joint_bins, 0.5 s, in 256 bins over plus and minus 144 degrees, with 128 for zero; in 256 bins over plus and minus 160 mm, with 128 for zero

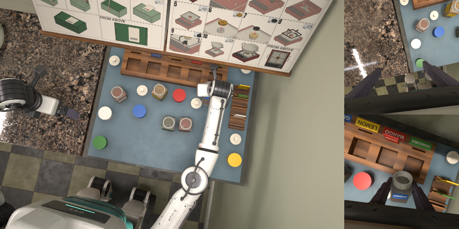R joints 98 22 -107 25 109 -78 -13, 702 -328 77, 22 6 -97, 26 -96 0, 56. L joints 116 34 -81 87 -67 114 -120, 440 175 279, 0 0 -100, 0 -100 0, 128. Torso joints 371. Base. Camera 401 -239 1158, 15 3 -99, 26 -96 1

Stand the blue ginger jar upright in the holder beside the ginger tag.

135 134 124 148 127 139 144 91 128 128 128 128 128 128 128 255 128 128 128 128
